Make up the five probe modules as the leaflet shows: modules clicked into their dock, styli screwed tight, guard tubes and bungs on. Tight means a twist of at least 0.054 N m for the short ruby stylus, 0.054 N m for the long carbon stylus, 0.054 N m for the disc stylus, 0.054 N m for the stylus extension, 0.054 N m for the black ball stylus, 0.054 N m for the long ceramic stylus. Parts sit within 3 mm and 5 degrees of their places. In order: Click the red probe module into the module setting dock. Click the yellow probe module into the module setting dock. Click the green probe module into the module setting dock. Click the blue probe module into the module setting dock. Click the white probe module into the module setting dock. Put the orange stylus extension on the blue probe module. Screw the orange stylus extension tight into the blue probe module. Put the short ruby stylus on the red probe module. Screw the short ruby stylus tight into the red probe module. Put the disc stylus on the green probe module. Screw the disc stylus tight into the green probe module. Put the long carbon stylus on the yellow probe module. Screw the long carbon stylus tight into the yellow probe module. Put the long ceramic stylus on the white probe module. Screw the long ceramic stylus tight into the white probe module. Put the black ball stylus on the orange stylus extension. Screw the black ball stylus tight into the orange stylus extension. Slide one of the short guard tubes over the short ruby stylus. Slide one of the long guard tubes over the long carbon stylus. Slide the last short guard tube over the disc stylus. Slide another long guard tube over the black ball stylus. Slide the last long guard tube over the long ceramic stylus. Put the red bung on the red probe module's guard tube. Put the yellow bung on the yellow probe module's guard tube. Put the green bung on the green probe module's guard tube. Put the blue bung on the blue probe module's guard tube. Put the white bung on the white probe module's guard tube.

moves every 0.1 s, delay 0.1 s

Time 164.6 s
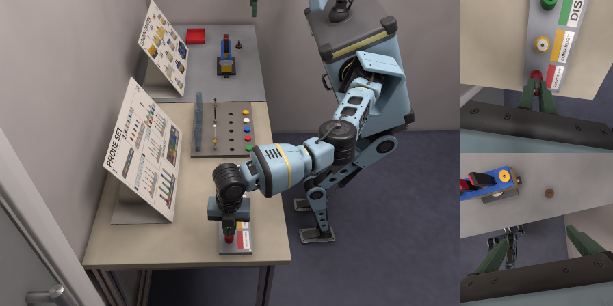C545 R529681673500600500498500600110e599638704 L500723398499600500596501473011e572664428

L500501500500558500500
L500501500500558500500
L500501500500559500500e501497500
L500501500500559500500
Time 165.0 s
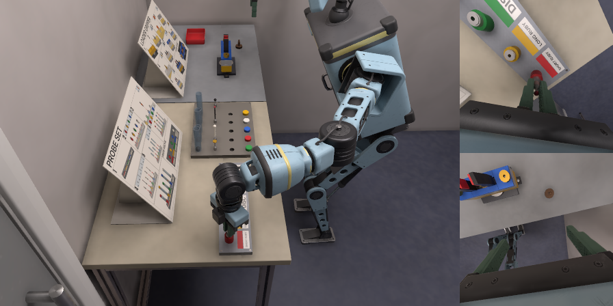C545 R529681673500600500498500600110e599638704 L500723398499600500542500409011e572664427

L500501500500558500500
L500501500500558500500
L500501500500558500500
L500501500500559500500
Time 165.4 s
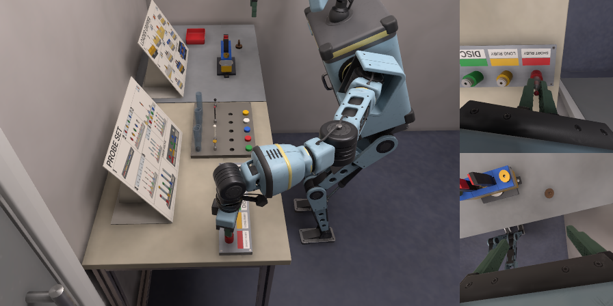C545 R529681673500600500498500600110e599638704 L500723398499600500458499409011e572664427

L500501500500559500500
L500501500500558499500
L500501500500558499500
L500501500500558500500e500497500
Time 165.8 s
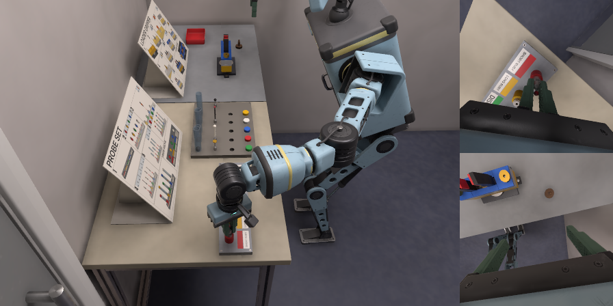C545 R529681673500600500498500600110e599638704 L500723398499600500404499473011e572665427

L500501500500558500500
L500500500500558500500
L500500500500559500500
L500500500500555500500
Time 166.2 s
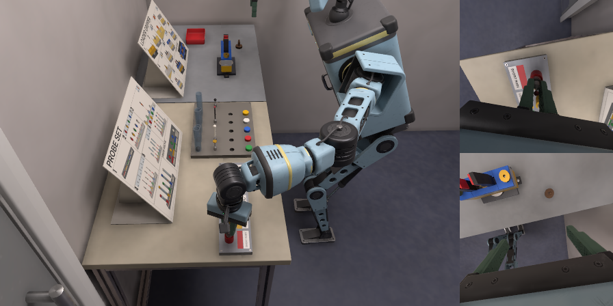C545 R529681673500600500498500600110e599638704 L500723398498600500417499556011e572665427

L500500500500534500500
L500500500500513500500
hold
hold
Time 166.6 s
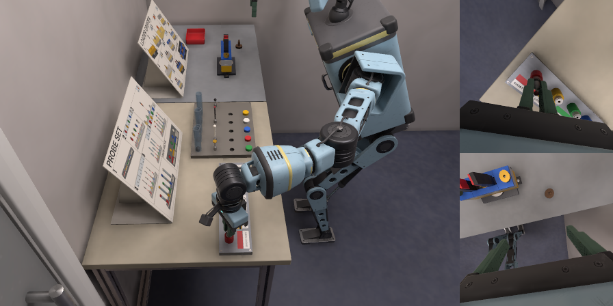C545 R529681673500600500498500600110e599638704 L500723398499600500447499585011e572665427

L500500500500475500515
L500500500500451500507
L500500500500441500500
L500500500500440500500e499498500
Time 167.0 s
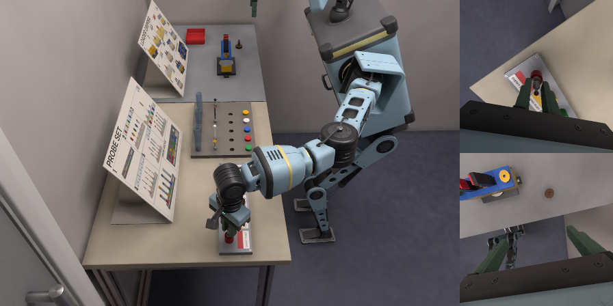C545 R529681673500600500498500600110e599638704 L500723398499600500415499553018e572665427

L500500500501440500500
L500499500501441500500
L500500500500441500500
L500500500500440500500
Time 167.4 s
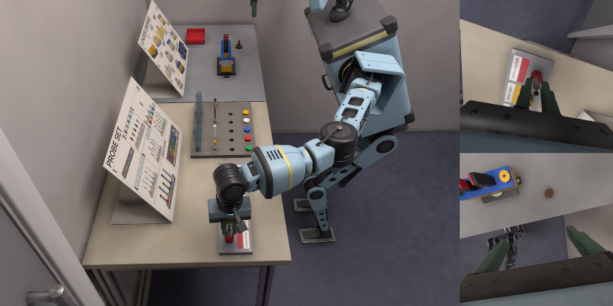C545 R529681673500600500498500600110e599638704 L500723398499600500405499468018e572665427

L500500500500440500500e499497500
L500500500500441500500
L499500500500441500500
L500500500500440500500
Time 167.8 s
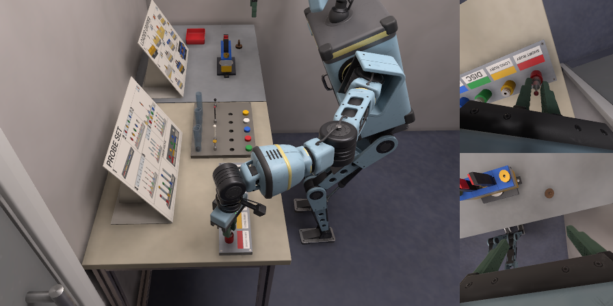C545 R529681673500600500498500600110e599638704 L500723398499600500465500406018e572664427

L500500500500440500500
L501500500500441500500e502496500
L501500500500441500500
L500500500500440500500
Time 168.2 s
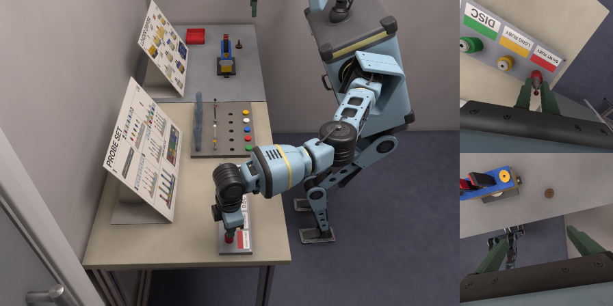C545 R529681673500600500498500600110e599638704 L500723398499600500550500413018e572663427

L500501500500440500500
L499500500500440500500
L500500500500441500500
L500500500500441500500
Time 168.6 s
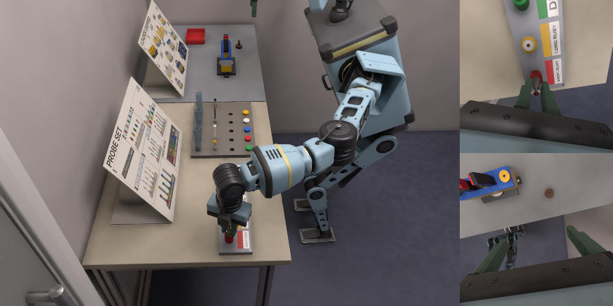C545 R529681673500600500498500600110e599638704 L500723398499600500599501484018e572664428

L500500500500440500500e499498500
L500500500500440500500
L500499500500441500500
L500500500500441500500
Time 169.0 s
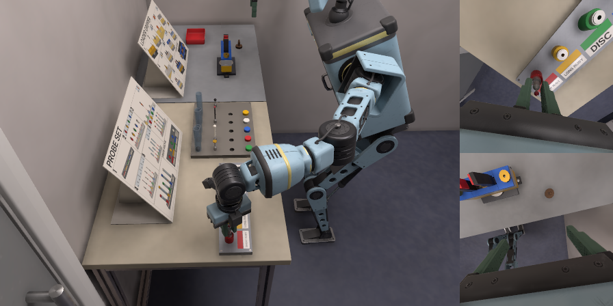C545 R529681673500600500498500600110e599638704 L500723398499600500575501566018e572663428

L500500500500440500500e499498500
L500500500500444500482
L500500500500465501500
L500500500500487500500
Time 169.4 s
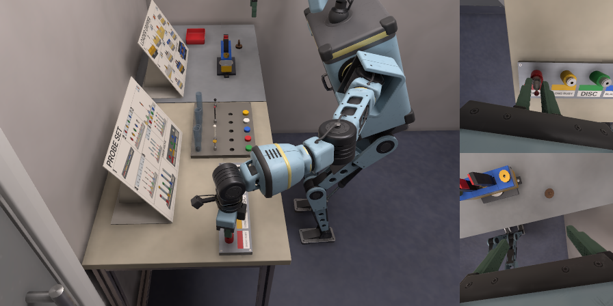C545 R529681673500600500498500600110e599638704 L500723398499600500503500600012e572663427

hold
L500501500501504500500
L500501500500525500500
L500501500500547500500
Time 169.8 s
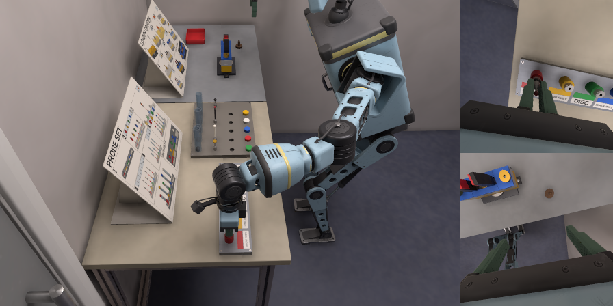C545 R529681673500600500498500600110e599638704 L500723398499600500504500600011e571663428

L500501500500557500500
L500501500500559500500e499499500
L500501500500560500500
L500501500500560500500
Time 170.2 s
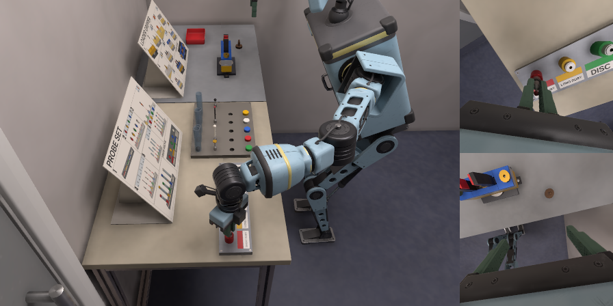C545 R529681673500600500498500600110e599638704 L500723398499600500577501564011e571663428

L500501500500560500500
L500501500500560500500
L500501500500559500500
L500501500500559500500e499498500
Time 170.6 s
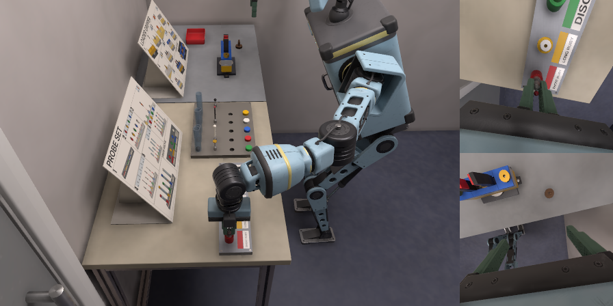C545 R529681673500600500498500600110e599638704 L500723398499600500598501480011e572664427

L500501500500560500500
L500501500500560500500
L500501500500559500500
L500501500500559500500
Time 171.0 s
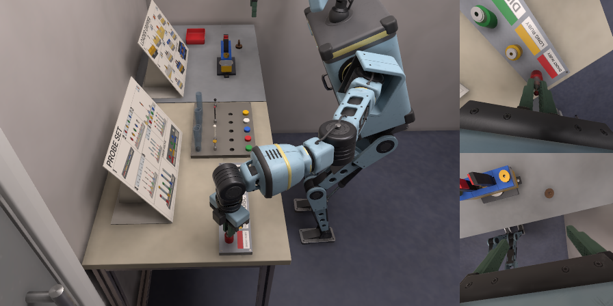C545 R529681673500600500498500600110e599638704 L500723398499600500547501412011e571664428

L500500500500560500500
L500500500500560500500
L500500500500559500500
L500500500500559500500e500499500
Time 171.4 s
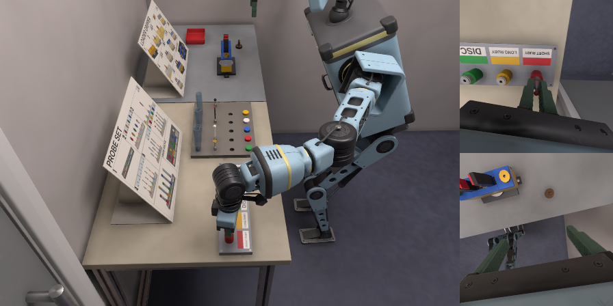C545 R529681673500600500498500600110e599638704 L500723398499600500462500408011e572665427

L500500500500560500500
L500500500500560500500
L500501500500560500500
L500501500500559501500e500498499
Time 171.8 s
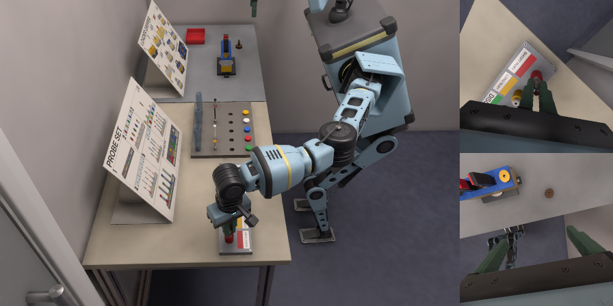C545 R529681673500600500498500600110e599638704 L500723398499600500404499471011e572665427

L500501500500559501500
L500501500500559500500
L500501500499560500500
L500500500500556500500
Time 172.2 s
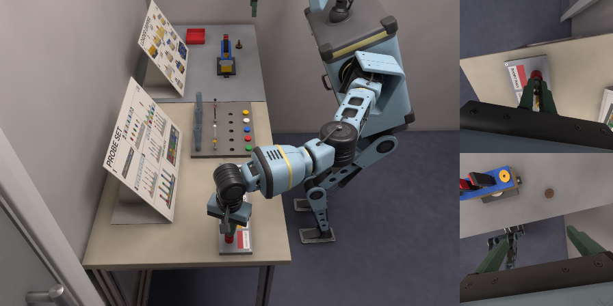C545 R529681673500600500498500600110e599638704 L500723398499600500417499555011e572665427

L500500500500536500500
hold
hold
hold
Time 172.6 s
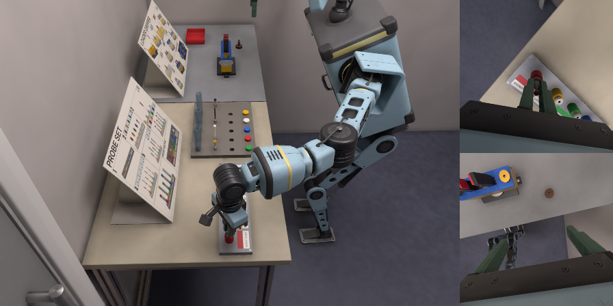C545 R529681673500600500498500600110e599638704 L500723398499600500447499585011e572665427

L500500500500476500515
L500500500500451500508
L500500500500441500500e499497500
L500500500500441500500
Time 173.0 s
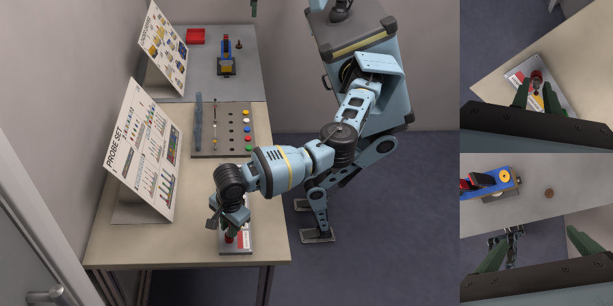C545 R529681673500600500498500600110e599638704 L500723398499600500415499553019e572665427

L500500500500440500500
L500500500500440500500
L500500500500440500500
L500500500500441500500
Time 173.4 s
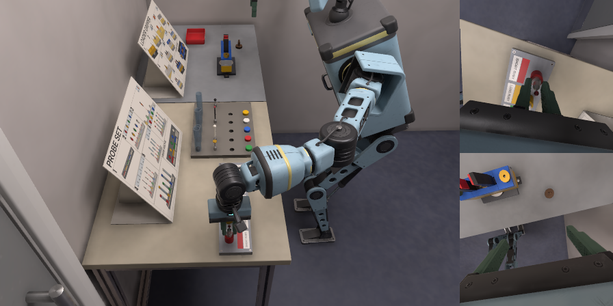C545 R529681673500600500498500600110e599638704 L500723398499600500405499467019e572665427

L500500500500441500500e501497501
L500500500500440501500
L500500500500440501500
L500501500500440500500
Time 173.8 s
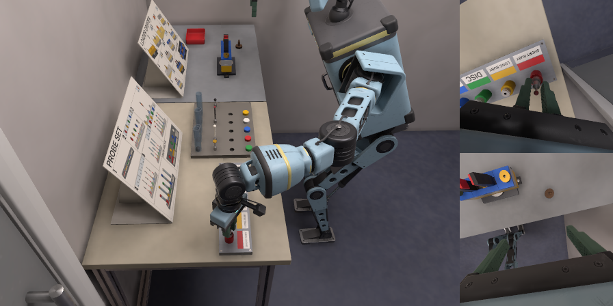C545 R529681673500600500498500600110e599638704 L500723398499600500465499406019e572664427

L500500500500441500500
L500500500500441500500
L500500500500440500500e500496501
L500500500500440500500
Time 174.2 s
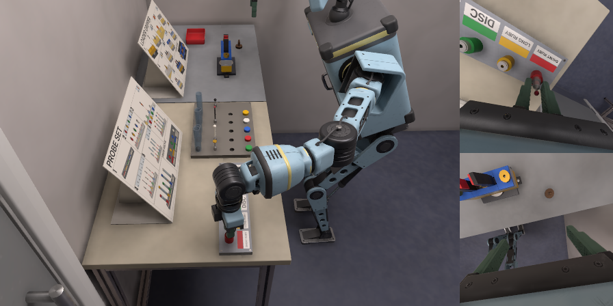C545 R529681673500600500498500600110e599638704 L500723398499600500550500414019e572664428

L500499500500441500500
L500500500500441500500
L500500500500441500500
L500501500500440500500
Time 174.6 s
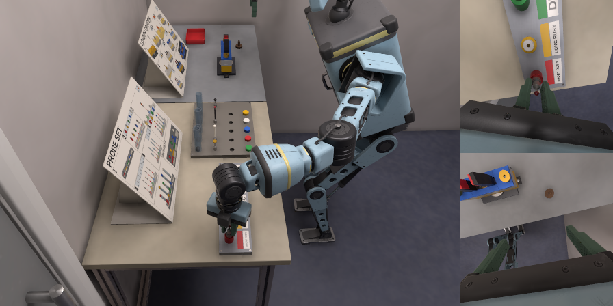C545 R529681673500600500498500600110e599638704 L500723398499600500599501484019e571664428

L500500500500440500500
L500500500500440500500e500497500
L500500500500440500500
L500499500500441500500
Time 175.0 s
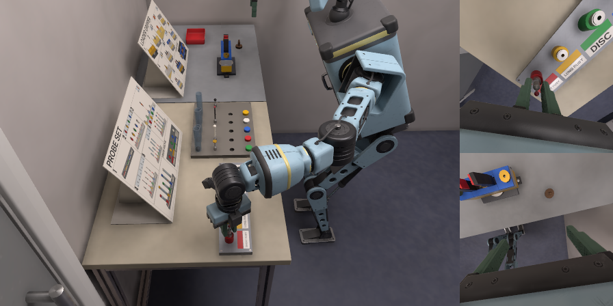C545 R529681673500600500498500600110e599639704 L500723398500600500575500566019e571663428

L500499500500441501500
L500501500500444500481
L500501500500465500500
L500500500500487500500
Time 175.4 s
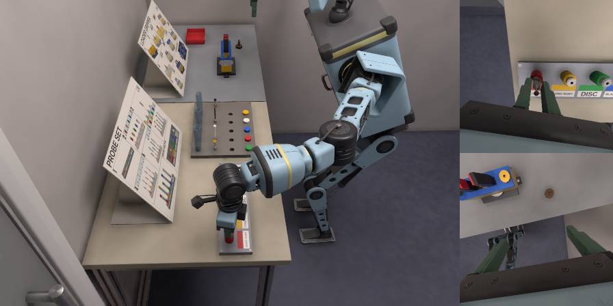C545 R529681673500600500498500600110e599638704 L500723398499600500503500600012e571663428

hold
L500500500500504500500
L500500500500525500500e498497500
L500500500500547500500
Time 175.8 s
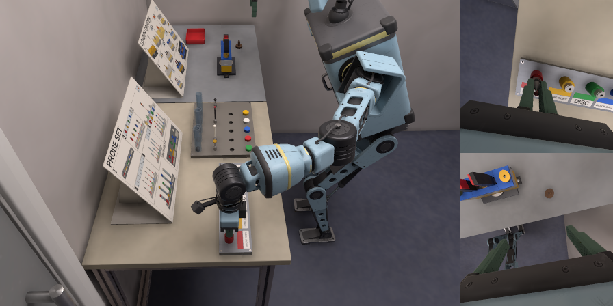C545 R529681673500600500498500600110e599638704 L500723398499600500504500600011e571663428

L500500500500557500500
L500500500500559500500
L500500500500560500500
L500500500500560500500
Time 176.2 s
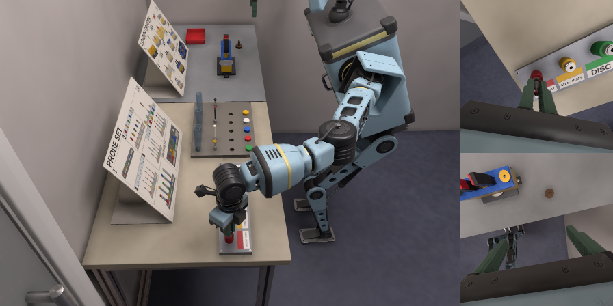C545 R529681673500600500498500600110e599638704 L500723398499600500577501564011e572664427

L500500500500560500500
L500500500500559500500e498499500
L500500500500559500500
L500500500500560500500
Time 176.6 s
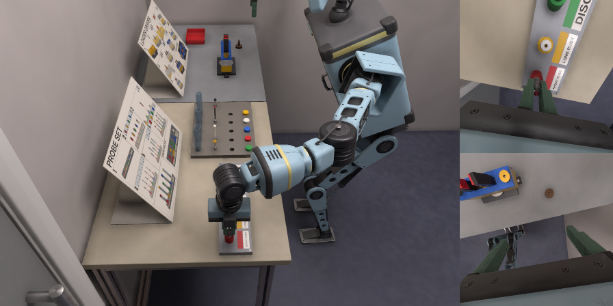C545 R529681673500600500498500600110e599638704 L500723398499600500598501481011e572664428

L500500500499560500500
L500500500499560500500
L500500500500560499500
L500500500500559499500e498499501
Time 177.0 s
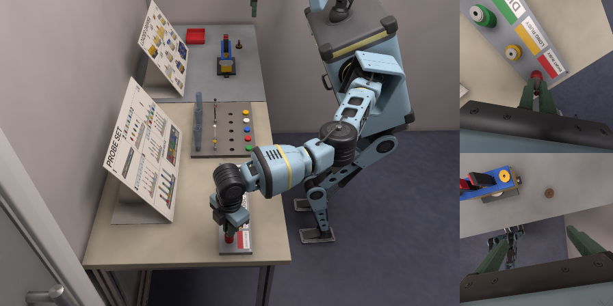C545 R529681673500600500498500600110e599638704 L500723398499600500547500412011e571665427

L500500500500559500500
L500500500500560500500
L500500500500560500500
L500500500500559500500
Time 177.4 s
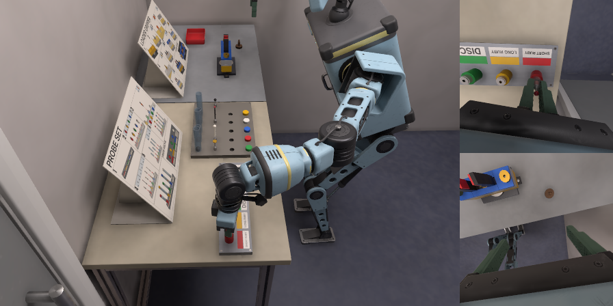C545 R529681673500600500498500600110e599638704 L500723398499600500462500408011e572665427

L500500500500559500500e501498500
L500500500500560500500
L500500500500560500500
L500500499500559500500
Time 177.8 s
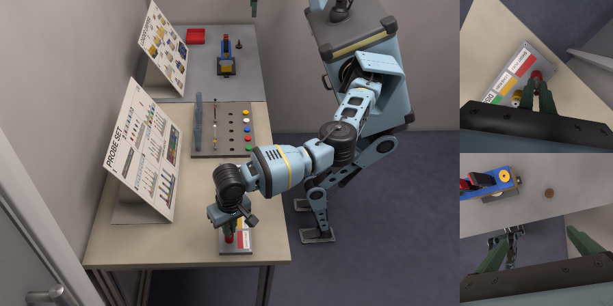C545 R529681673500600500498500600110e599638704 L500723398499600500404499471011e572665427

L500500499500559500500
L500500500499560500500
L500500500499560500500
L500500500500556500500e499498500
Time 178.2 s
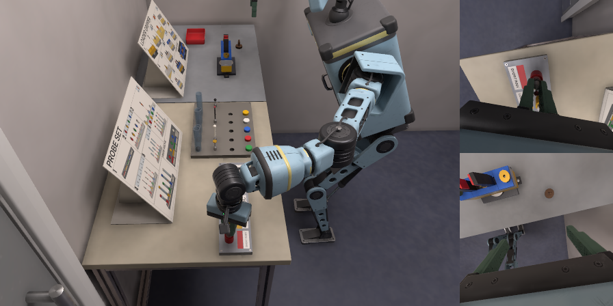C545 R529681673500600500498500600110e599638704 L500723398499600500417499556011e572666427

L500500499500535500500
hold
hold
hold
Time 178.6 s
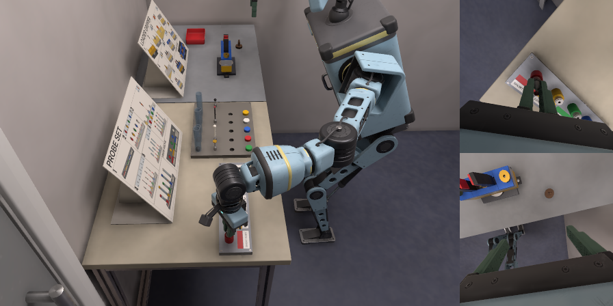C545 R529681673500600500498500600110e599638704 L500723398499600500447499585011e572665427

L500500500500476500514
L500499500500451500508
L500499500499441500500
L500500500499441500500
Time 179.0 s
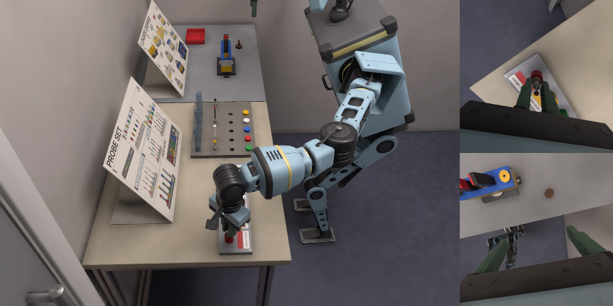C545 R529681673500600500498500600110e599638704 L500723398499600500415499552019e572665427

L500501500500441500500
L500500500500440501500e499497499
L499500500500440501500
L500499500500440501500
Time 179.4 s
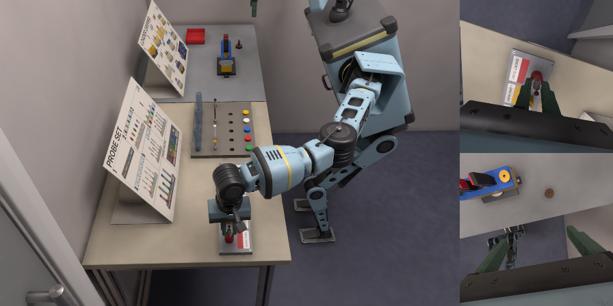C545 R529681673500600500498500600110e598639704 L500723398499600499405499468019e572665427

L500499500500440501500
L500500500500441500500
L500501500500441500500e498497501
L500501500500440500500
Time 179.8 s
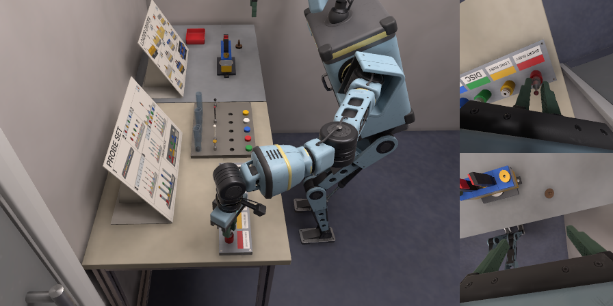C545 R529681673500600500498500600110e599638704 L500723398499600499465499406019e572664427

L500500500500440501500
L500500500500441501500
L500500500500441500500
L500500500500440500500
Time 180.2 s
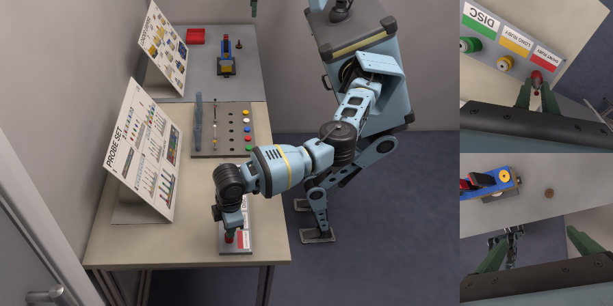C545 R529681673500600500498500600110e599638704 L500723398499600499550500413019e572664427

L500500500500440500500e501497501
L500500500500441501500
L500500500500441501500
L500500500500440500500
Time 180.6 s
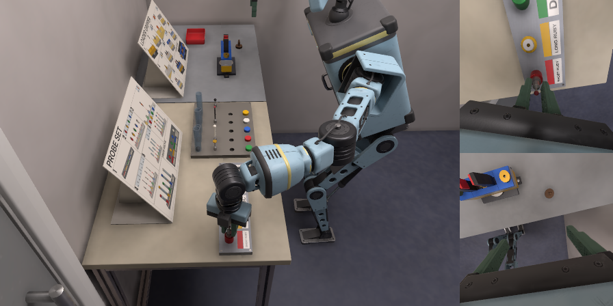C545 R529681673500600500498500600110e599638704 L500723398499600500599501484019e572664427

L500500500500440500500
L500500501500441500500
L500500500500441500500e500497501
L500500500500440500500
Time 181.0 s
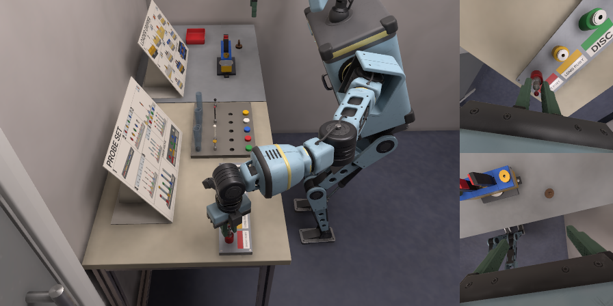C545 R529681673500600500498500600110e599638704 L500723398499600500575501566019e571663428

L500500500500440501500
L500500500500444501481
L500500500500465500500
hold
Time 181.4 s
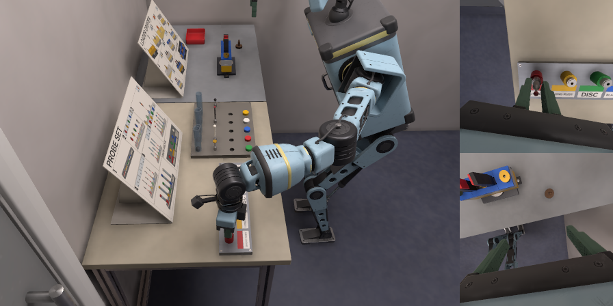C545 R529681673500600500498500600110e599638704 L500723398499600499503501600012e572663428

hold
L500500500501504500500
L500500500501524500500
L500500500500547500500
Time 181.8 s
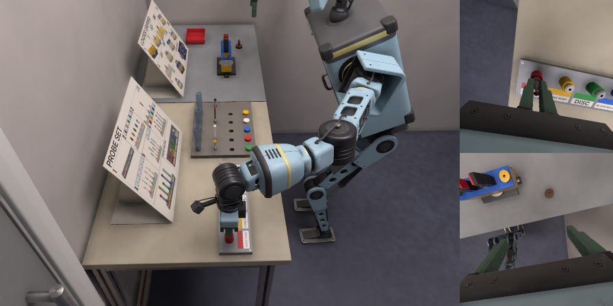C545 R529681673500600500498500600110e599638704 L500723398499600500504500600011e571664428

L500500500500558500500e500498500
L500500500500559500500
L500500500500559500500
L500500500500560500500
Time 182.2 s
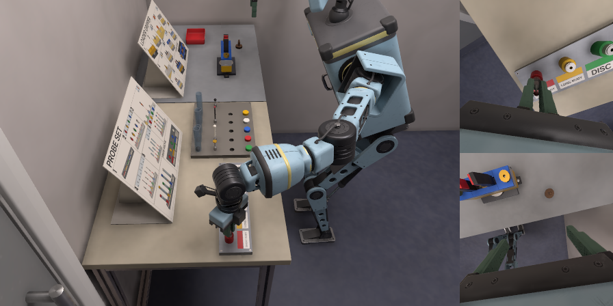C545 R529681673500600500498500600110e599638704 L500723398499600500577501564011e571663428

L500500500499560500500
L500500500499559500500
L500500500500559499500
L500500499500560499500e500498502
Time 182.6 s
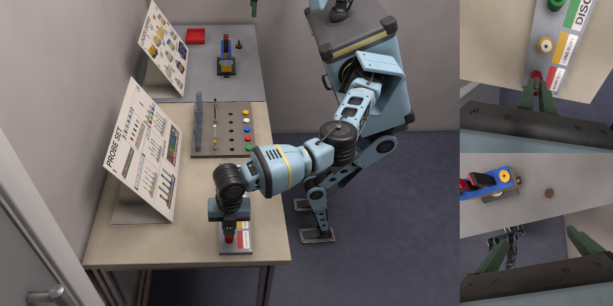C545 R529681673500600500498500600110e599638704 L500723398499600500598501481011e571664428

L500500499500560500500
L500500499500560500500
L500500500499559500500
L500500500499559500500
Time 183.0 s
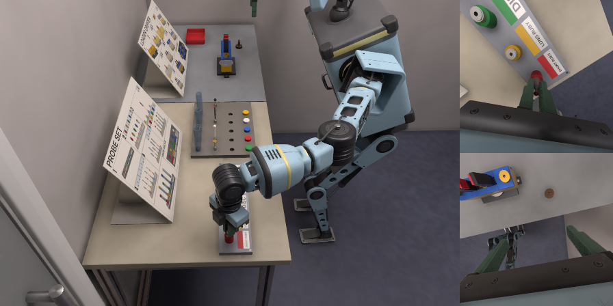C545 R529681673500600500498500600110e599638704 L500723398500600500547500412011e571664428

L500500500500560500500
L500500499500560500500
L500500499500560500500e501497500
L500500500500559500500
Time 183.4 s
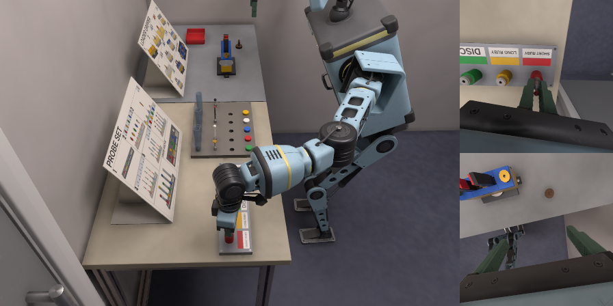C545 R529681673500600500498500600110e599638704 L500723398499600500462499408011e572664427

L500500500500559500500
L500500500500560500500
L500500500500560500500
L500500500500560500500
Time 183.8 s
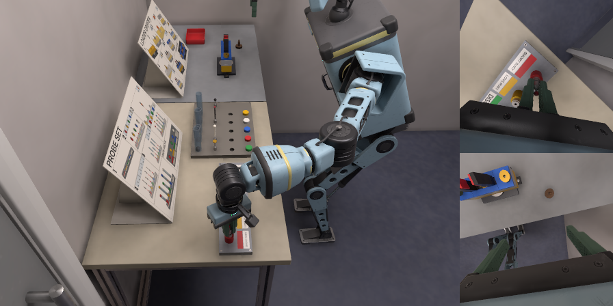C545 R529681673500600500498500600110e599638704 L500723398499600500404499471011e572665427

L500500500499559499500
L500500500499559500500
L500500500500560500500
L500500500500556499500e499498501
